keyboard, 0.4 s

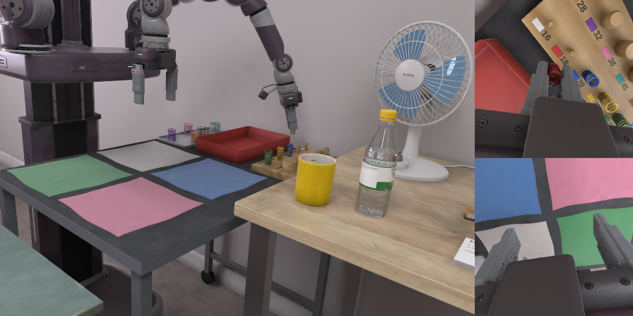R -199 176 1042, 0 100 0, -62 0 -78, 94. L 218 305 1409, 26 96 2, 6 0 -100, 17. Base. Camera 421, 2 30 95, 100 -7 0

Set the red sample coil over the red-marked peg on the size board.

L> d20 f19 s23 e2 x2
